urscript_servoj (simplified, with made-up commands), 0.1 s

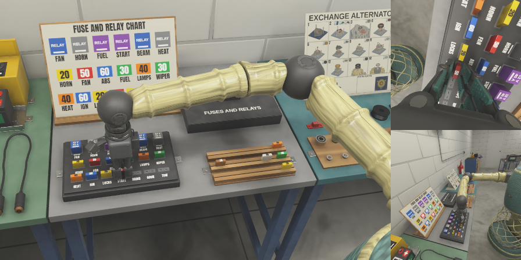R joints 95 13 86 86 95 88 8, 763 140 858, 0 0 -100, 90 -43 0, 22. Torso joints 520. Base. Camera 109 450 1747, 53 -46 -71, -60 -79 6
servoj([1.6537, 0.2318, 1.4997, 1.5001, 1.6549, 1.5272, 0.1405])
rq_move(206)
set_torso([0.520])
set_base([0.000, 0.000, 0.0000])

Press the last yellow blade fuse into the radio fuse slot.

servoj([1.6601, 0.2330, 1.5032, 1.5034, 1.6604, 1.5306, 0.1426])
set_base([0.000, 0.000, 0.0003])
